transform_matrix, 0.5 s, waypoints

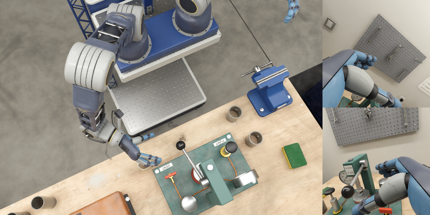R 611 -223 248, 26 88 -39, 95 -18 24, 81, tips 13 -8 104, 18 87 105, 3 87 105, -11 88 102. L 466 192 590, 43 -90 1, -90 -43 0, 81, tips 13 10 103, 18 -89 104, 3 -89 105, -11 -90 102. Camera 778 -269 1222, -28 12 -95, 43 90 -1
right matrix: -0.136 0.955 0.265 0.611 0.435 -0.182 0.882 -0.223 0.890 0.235 -0.390 0.248; gripper: 0.081; thumb: 0.013 -0.008 0.104; index: 0.018 0.087 0.105; middle: 0.003 0.087 0.105; ring: -0.011 0.088 0.102
left matrix: -0.007 -0.905 0.426 0.466 0.009 -0.426 -0.905 0.192 1.000 -0.003 0.011 0.590; gripper: 0.081; thumb: 0.013 0.010 0.103; index: 0.018 -0.089 0.104; middle: 0.003 -0.089 0.105; ring: -0.011 -0.090 0.102

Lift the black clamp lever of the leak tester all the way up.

right matrix: -0.160 0.986 0.036 0.612 0.434 0.038 0.900 -0.173 0.886 0.160 -0.435 0.187; thumb: 0.013 -0.009 0.104; ring: -0.011 0.089 0.102
left matrix: -0.008 -0.905 0.426 0.465 0.009 -0.426 -0.905 0.192 1.000 -0.003 0.012 0.591
